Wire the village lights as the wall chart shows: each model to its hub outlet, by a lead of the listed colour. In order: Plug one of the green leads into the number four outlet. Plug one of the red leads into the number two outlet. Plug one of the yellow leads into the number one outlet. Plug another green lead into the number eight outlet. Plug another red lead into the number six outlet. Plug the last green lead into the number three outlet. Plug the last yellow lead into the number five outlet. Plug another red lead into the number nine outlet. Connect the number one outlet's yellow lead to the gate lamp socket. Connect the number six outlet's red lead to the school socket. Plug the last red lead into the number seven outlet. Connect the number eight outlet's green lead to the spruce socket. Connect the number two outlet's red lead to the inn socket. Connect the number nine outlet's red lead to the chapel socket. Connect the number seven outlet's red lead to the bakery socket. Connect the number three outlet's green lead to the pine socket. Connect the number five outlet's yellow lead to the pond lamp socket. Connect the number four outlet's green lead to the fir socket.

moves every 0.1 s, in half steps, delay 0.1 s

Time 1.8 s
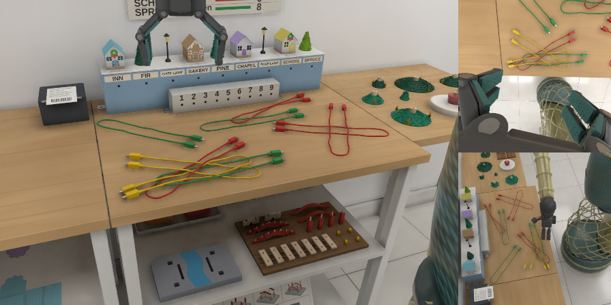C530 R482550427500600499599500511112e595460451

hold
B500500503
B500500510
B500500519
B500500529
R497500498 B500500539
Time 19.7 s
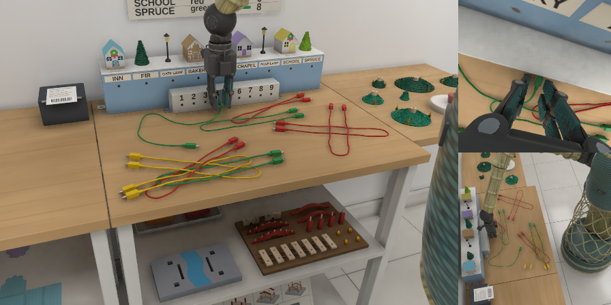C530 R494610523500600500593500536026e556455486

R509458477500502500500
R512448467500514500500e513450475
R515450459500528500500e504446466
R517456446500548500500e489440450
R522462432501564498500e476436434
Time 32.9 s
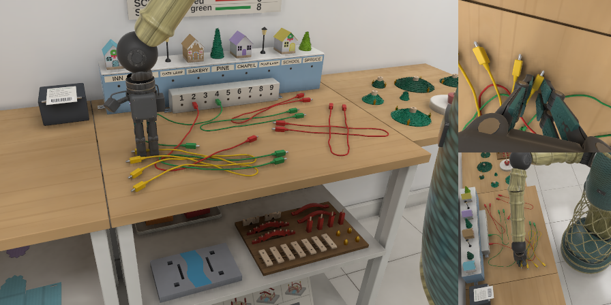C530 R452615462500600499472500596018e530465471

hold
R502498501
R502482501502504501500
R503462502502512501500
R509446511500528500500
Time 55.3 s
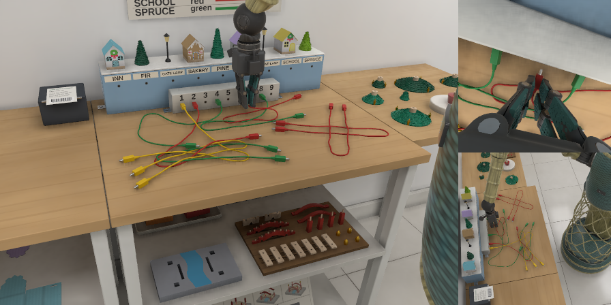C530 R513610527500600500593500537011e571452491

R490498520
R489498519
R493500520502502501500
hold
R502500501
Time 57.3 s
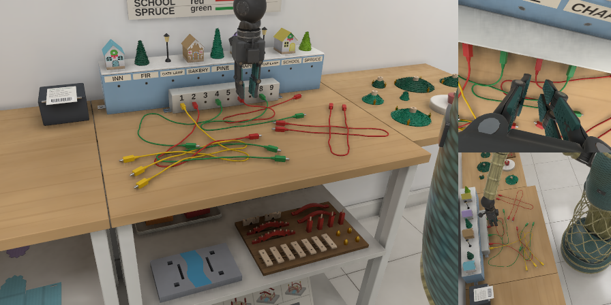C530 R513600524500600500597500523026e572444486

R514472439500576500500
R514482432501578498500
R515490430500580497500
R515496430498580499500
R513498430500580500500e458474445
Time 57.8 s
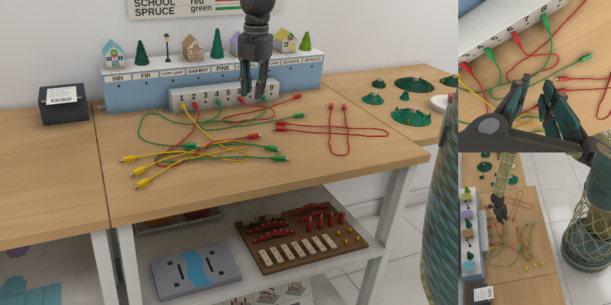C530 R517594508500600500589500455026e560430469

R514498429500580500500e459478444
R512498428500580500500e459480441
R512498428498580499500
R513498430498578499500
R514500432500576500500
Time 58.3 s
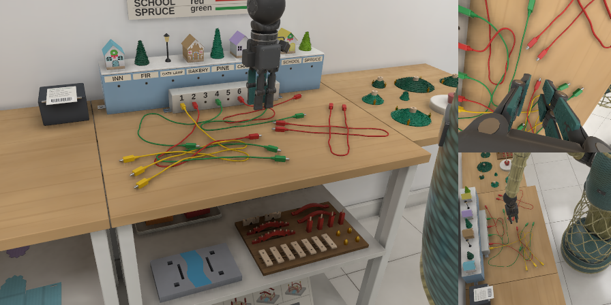C530 R521594489500600500534500406026e549424453

R513498433500574500500
R512498442498566499500
R508500454498552499500
R505500472500532500500
R502500487500512500500
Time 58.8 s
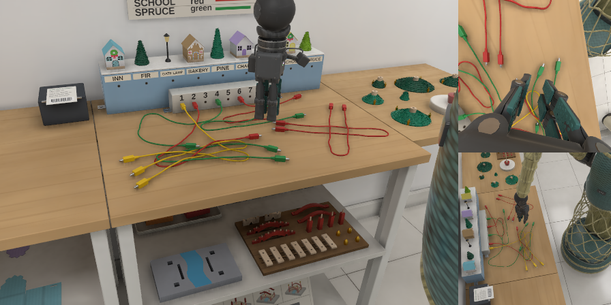C530 R524594473500600500471500404026e542421440

hold
hold
hold
R500518500500502500500
R500538500
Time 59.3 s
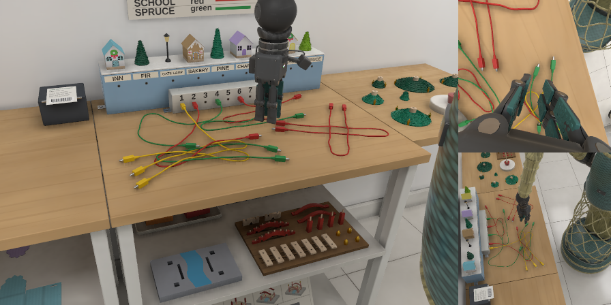C530 R525594471500600500465500406026e541421439

R499556502500502500500
R498562503500502500500
R500560503500502500500
R501552498
R501542498
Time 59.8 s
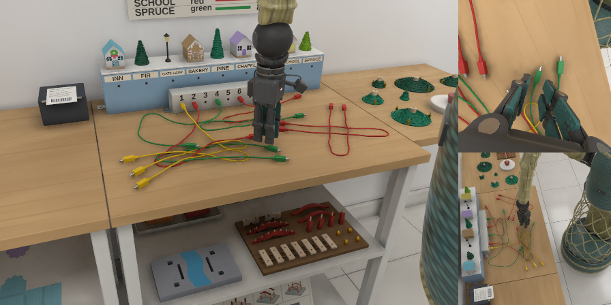C530 R525610471500600500463500407026e536432449

R500530500
R500516500
hold
R500500497
hold
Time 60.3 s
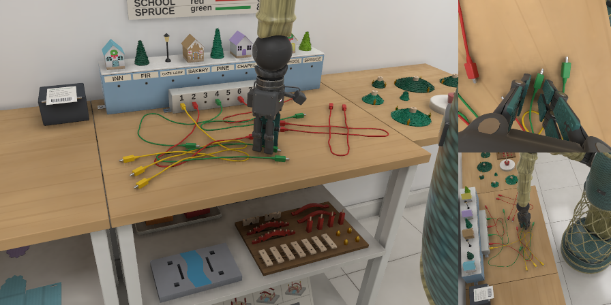C530 R525615471500600500463500407026e535438455

hold
hold
R500498500500500500474
hold
hold
hold
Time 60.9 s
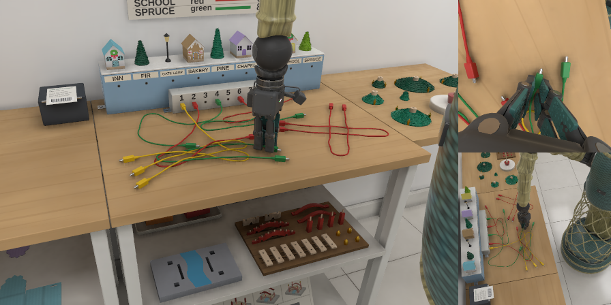C530 R525615471500600500463500407011e535438455

R498490499500498500500
R497474500500494500500
R497460505500482500500
R493454507500462500500e519464480
R486454517500444500500
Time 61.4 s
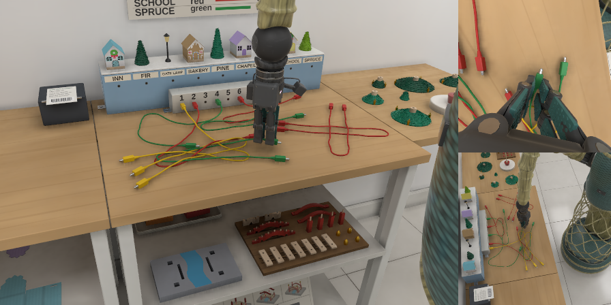C530 R524609472500600500473500404011e536434452

R474456530500432500500
R464464541498424499500
R459474547500420500500
R456486552500420500500
R453492552500420500500
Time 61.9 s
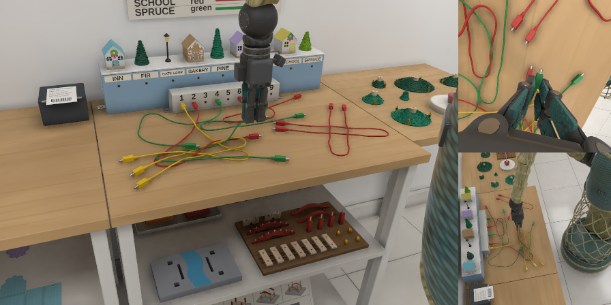C530 R515600482500600500540500408011e542428450

R453496552500420500500e524518546
R455496554499420502500e531520554
R455498554499420502500e529524552
R453500552500420503500e528528554
R453504552502420501500e528536557
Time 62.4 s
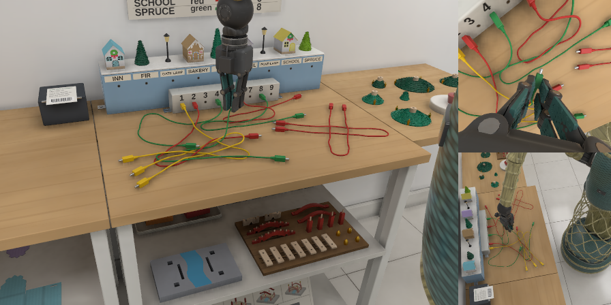C530 R502599496500600499592499461011e548433462

R456512552500422500500e528544561
R464520548499428502500
R473524542499436502500
R480526535500452503500
R484528530502470501500
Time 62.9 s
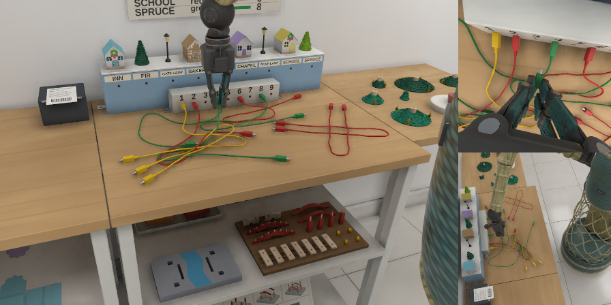C530 R493603509501600499596500527011e555445478

R485528524502484501500
R488530521
R492522514
R497510508
R498500499500500500500
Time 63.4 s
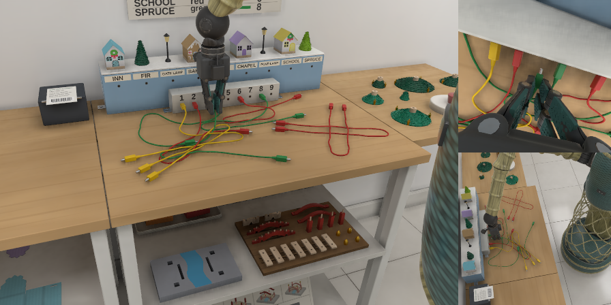C530 R489610515500600500593500537011e554455484

hold
hold
R500500500
hold
hold
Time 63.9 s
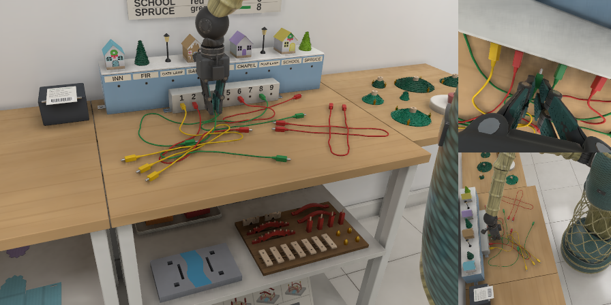C530 R489610515500600500593500537011e553455484

hold
hold
R491498509
R483498517
R485498521
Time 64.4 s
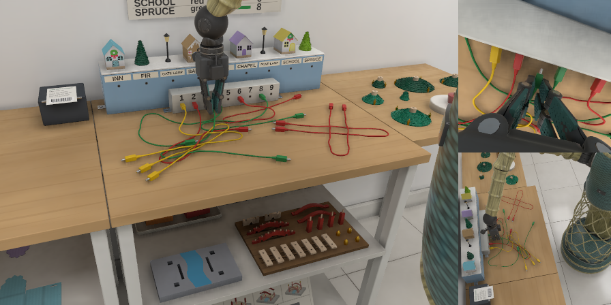C530 R488610516500600500593500537011e553455484

R490498520
R490498520
R491498523
R494502523
R497502515
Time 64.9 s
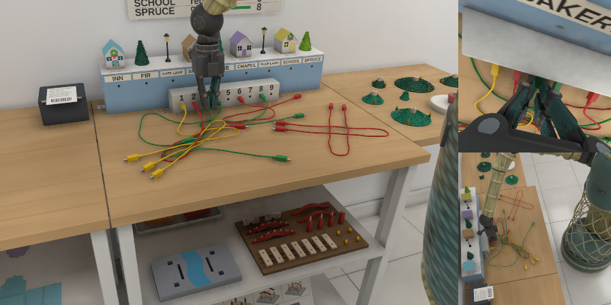C530 R486610521501600499593500537011e553459486

R499500504
R501500498
hold
hold
R503500500500500500515
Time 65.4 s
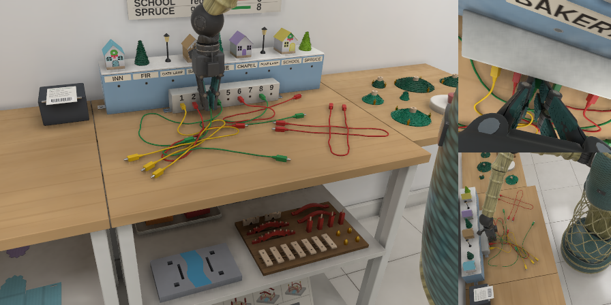C530 R486610521500600500593500537011e553458485

R501500498
hold
hold
R499496494
R503476485e509480494
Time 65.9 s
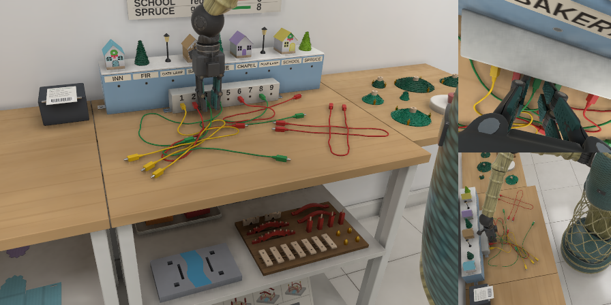C530 R486610521500600500593500537026e553458486

R506456477500502500500e515460486
R506450470500514500500e507452476
R506456465501528498500e496454468
R501462457501548498500
R497464449500564500500
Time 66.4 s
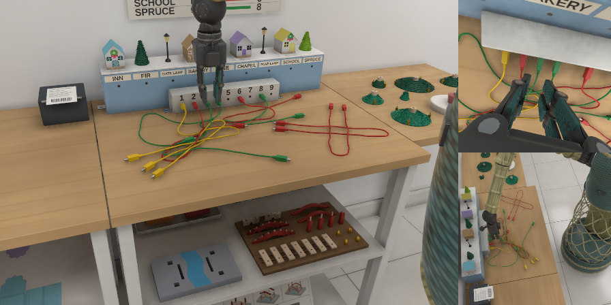C530 R487600513500600500597500522026e555449481

R495470438500576500500
R491478427501582498500
R487488422501582498500
R484494422500582500500
R486496426500580500500e450480422
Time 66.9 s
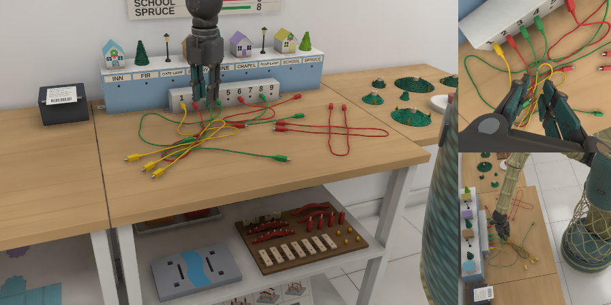C530 R485594495500600500587500452026e542436460

R486496434500576500500
R487498442500562500500
R490500456500544500500
R495500477498524499500
R499498494498508499500
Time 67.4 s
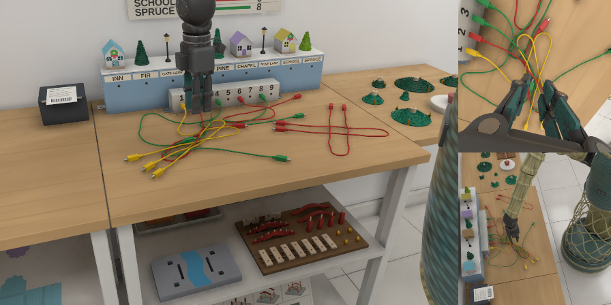C530 R482594480500600501548501412026e530432441

hold
R500500500
R498500496500496500500
R494500491500480500500
R490500486500460500500
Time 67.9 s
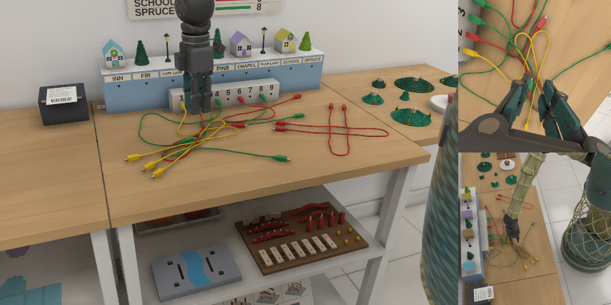C530 R481594479500600500549500413026e529432440

R485498480500440500500
R481498472500424500500
R478498469499416502500e518502530
R476500468499414502500e520504534
R476500468500414500500e515506530
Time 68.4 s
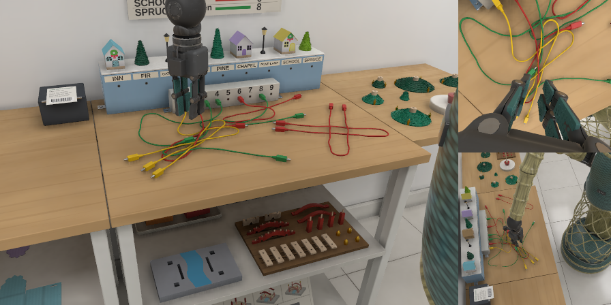C530 R477594472500600500591500460026e532432444

R477500467498414499500e513508526
R476500465498414499500e512510528
R477500467500414500500e512512531
R474500467499414502500e511514530
R476500465497414500500e511518533
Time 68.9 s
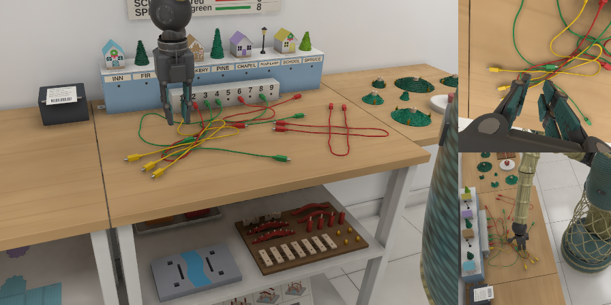C530 R470594463500600501592500539026e536435451

R477500467498416499500e511520533
R476500468500416500500e510522534
R477500467500414500500
R477500467498414499500
R476500468497414500500
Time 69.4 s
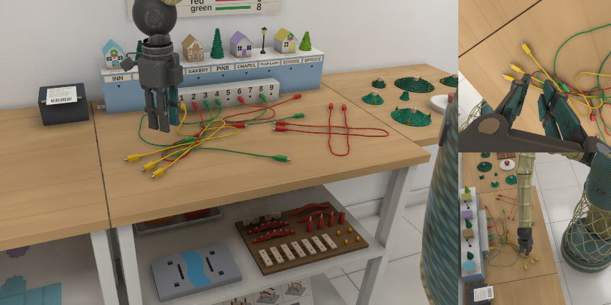C530 R464594454500600500535499594026e538440460

R476500468499414502500e507530535
R476500468500414500500e502534531
R476498468500414500500
R477500467498418499500
R479500468498422499500
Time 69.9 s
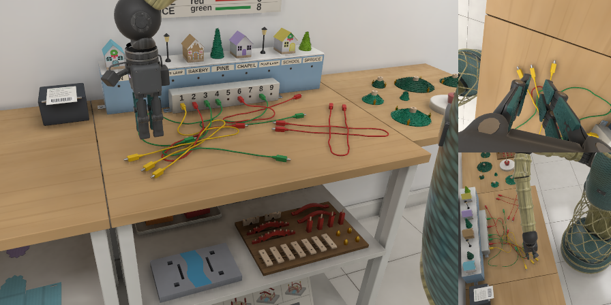C530 R457593446500600500456500590026e539448468

R483500476499436502500e499528519
R487500484499452502500e503522517
R494500491500474500500
hold
hold
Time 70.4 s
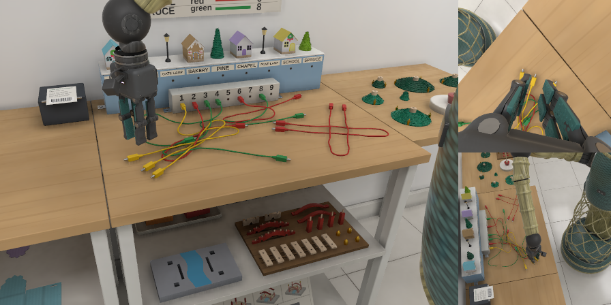C530 R454593441500600500421500562026e538454471

hold
R507516507
R514536515500502500500
R519552521
R520560524500502500500
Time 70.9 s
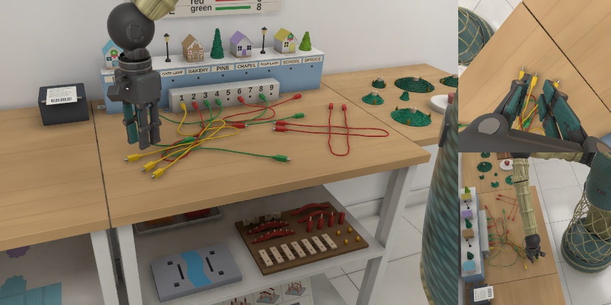C530 R456599443500600500422500563026e538456472

R518560520500504500500e493536517
R514554515e492534514
R507544507e489526505
R503532502e488518499
R502518501e493510500
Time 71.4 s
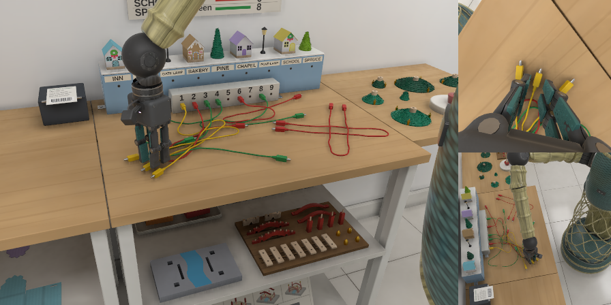C530 R459613447500600500423500564026e535464475

Re498500499
hold
hold
hold
hold
R500500497500500500474
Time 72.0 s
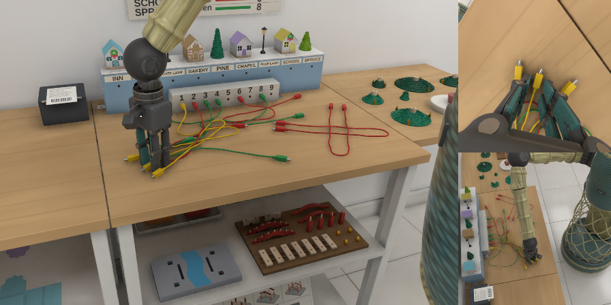C530 R460614448500600500423500564026e534465474

hold
hold
R500498500
R502488501500502500500
R502468504500506500500
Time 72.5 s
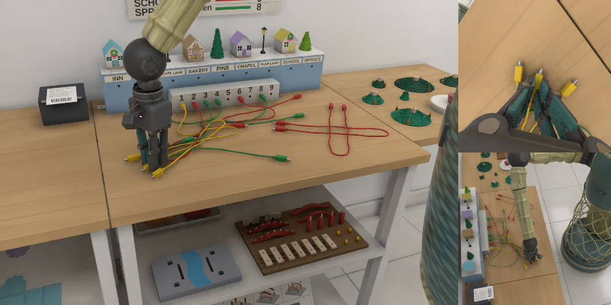C530 R460614447500600500423500564011e534465474

R509450511500520500500
R520438524500538500500
R535442544500554500500
R551460563500564500500e556456518
R560480575500566500500
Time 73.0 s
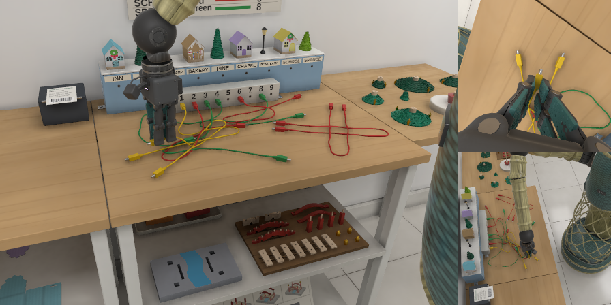C530 R465601455499600500448500585011e542454475

R562492581498568499500
R562496581498568499500
R562496581501568498500e542478513
R564496582503568500500e542478510
R567498582501568498500
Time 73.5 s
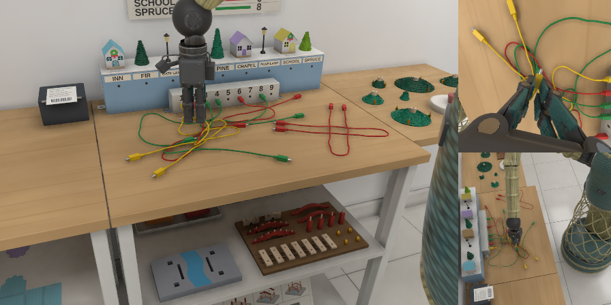C530 R482599477499600499510501599011e556447480

R565496581501568498500
R564496582501568498500
R562498581501568498500e535490513
R561500583501568498500
R552510582501564498500
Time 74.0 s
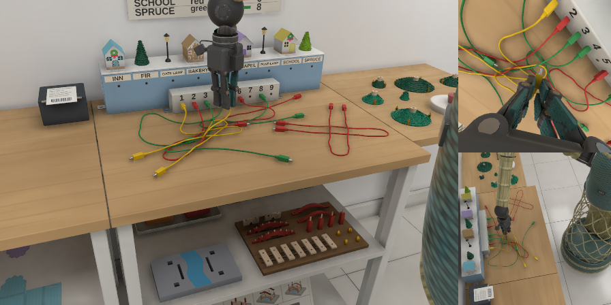C530 R499598500499600499568501573011e567442483

R539522577501560498500
R525532565501548498500
R510536551503532500500
R502536538503516500500e490536517
R496532527e494536518
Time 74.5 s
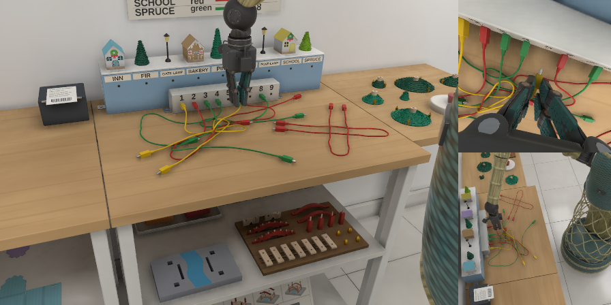C530 R507606518500600500593500537011e568447487

R496522517e496524512
R495508507e495510504
R498500499e497502500
Re498498499
hold
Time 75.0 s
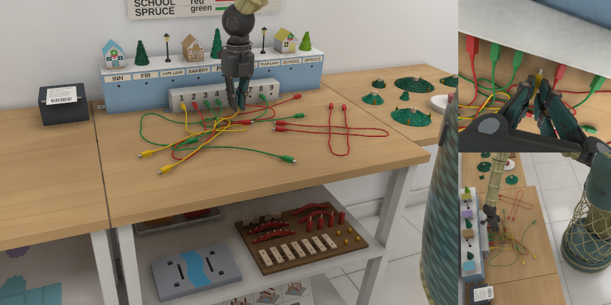C530 R506610521500600500593500537011e568453490

hold
R491500509503500502500
R483500517508500503500
R484500518508500503500
R489500519
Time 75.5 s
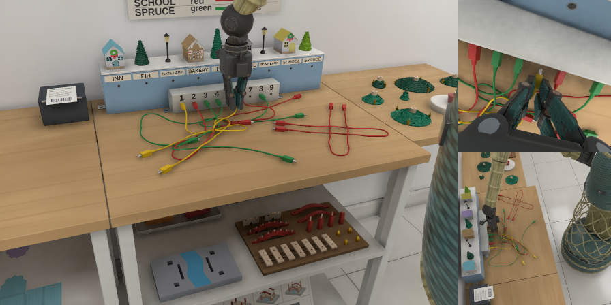C530 R504610524499600503593500537011e566453490

R492498521
R492498521
R492500519
R496500512
R500500503
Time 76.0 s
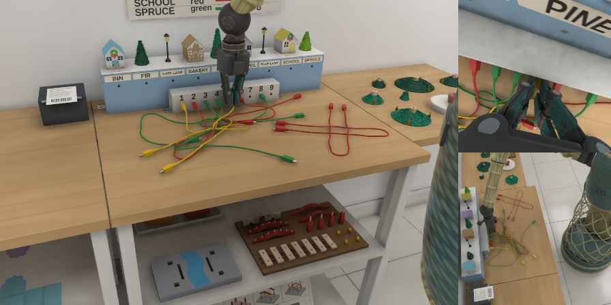C530 R502610527498600503593500537011e566455491

R503500495
hold
hold
R503500495498500499515
hold
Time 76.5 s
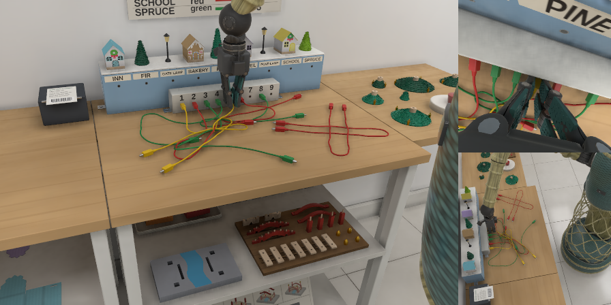C530 R503610527498600505593501537011e565454490

R500498497
hold
R498496496
R504478488
R510458480
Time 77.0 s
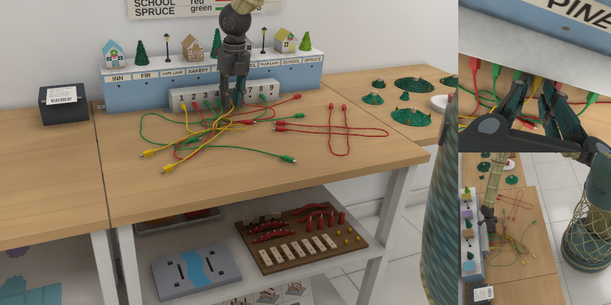C530 R503609527498600504593500537026e565454490

R517450473500490500500
R522454469498476499500
R533460467498458499500
R547464465497442498500e580474512
R562472461497430498500e594482520
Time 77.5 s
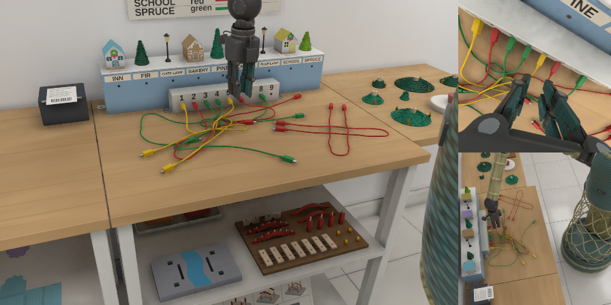C530 R509598519497600503582500558026e574443487

R572482458497422498500e595488521
R573492459497424498500e589494519
R571498462498430496500e582500516
R559498469498442496500
R545498478498456496500
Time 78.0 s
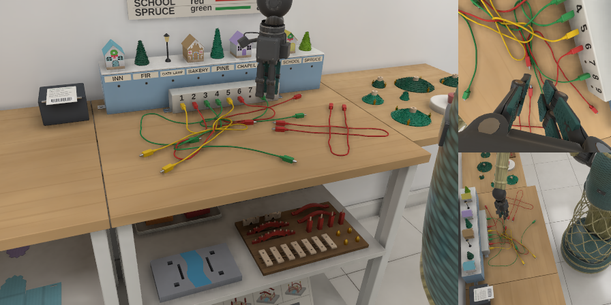C530 R528594509498600500528500596026e598440492

R525500489500476497500
hold
hold
hold
hold
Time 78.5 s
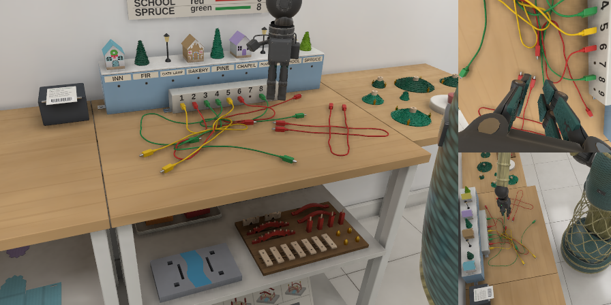C530 R533594507500600500513500599026e604440493

hold
R500498497
R495498497
hold
hold
hold
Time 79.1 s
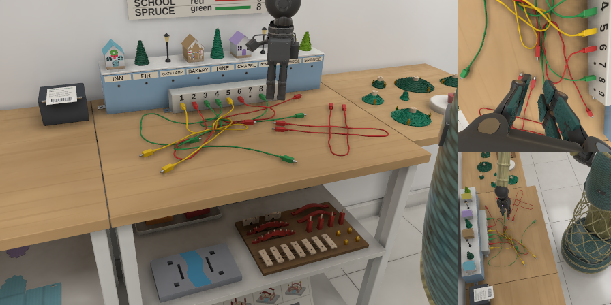C530 R532594507500600500513500599026e604440493

R512516496500498500500
R523534495
R532550496500498500500e492524514
R537558497500498500500
R532562496500498500500
